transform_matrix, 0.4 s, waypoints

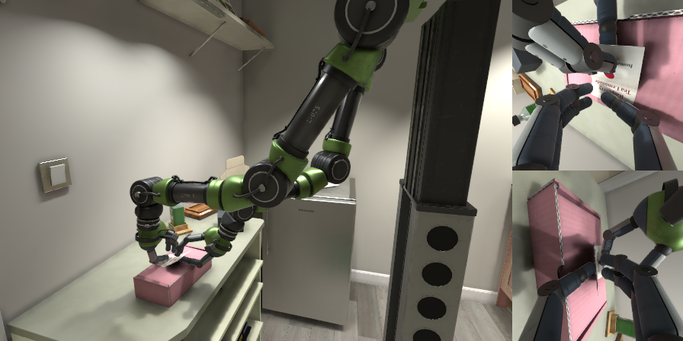R 556 146 93, 87 27 -40, 43 -3 90, 5, tips 0 -10 144, 12 13 146, -12 12 146. L 617 136 87, 1 -57 -82, 11 81 -57, 11, tips 0 13 145, 12 -15 146, -12 -15 147. Base. Camera 106 833 540, 29 -93 -23, -95 -30 0
right matrix: -0.232 0.428 0.873 0.556 0.962 -0.032 0.271 0.146 0.145 0.903 -0.405 0.093; gripper: 0.005; thumb: 0.000 -0.010 0.144; index: 0.012 0.013 0.146; middle: -0.012 0.012 0.146
left matrix: -0.993 0.114 0.009 0.617 0.088 0.814 -0.575 0.136 -0.073 -0.570 -0.818 0.087; gripper: 0.011; thumb: 0.000 0.013 0.145; index: 0.012 -0.015 0.146; middle: -0.012 -0.015 0.147
base: 0.000 0.000 0.000

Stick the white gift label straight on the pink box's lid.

right matrix: -0.233 0.428 0.873 0.555 0.962 -0.030 0.271 0.145 0.142 0.903 -0.405 0.090; gripper: 0.021; thumb: 0.000 -0.024 0.146; index: 0.012 0.015 0.146; middle: -0.012 0.015 0.147
left matrix: -0.994 0.112 0.006 0.616 0.088 0.813 -0.576 0.136 -0.070 -0.572 -0.818 0.080; gripper: 0.035; thumb: 0.000 0.037 0.150; index: 0.012 -0.015 0.147
